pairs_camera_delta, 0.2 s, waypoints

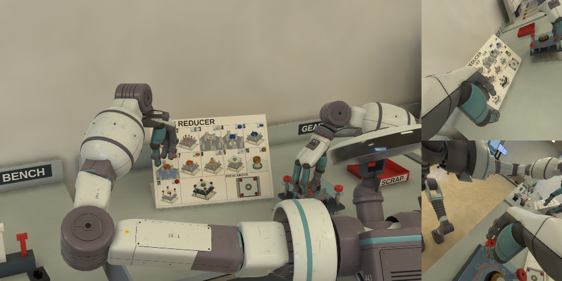R 306 152 1739, -3 93 36, -79 19 -58, 19, tips 22 37 153, 34 76 155, 8 77 154. L -147 50 1692, -2 92 39, -42 35 -84, 38, tips 22 -29 153, 34 -87 155, 9 -87 155. Base. Camera 959, 2 -92 -39

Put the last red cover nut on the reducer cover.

R: position x=+0 y=+4 z=+1 rotation rx=-0.4 ry=+0.1 rz=-0.2 grip=-15 thumb thumb_x=+1 thumb_y=+10 thumb_z=-3 index index_x=-1 index_y=-7 index_z=-2 middle middle_x=+0 middle_y=-4 middle_z=-2 | L: position x=+0 y=+0 z=+0 thumb thumb_x=+0 thumb_y=+0 thumb_z=+0 index index_x=+0 index_y=+0 index_z=+0 middle middle_x=+0 middle_y=-1 middle_z=+0
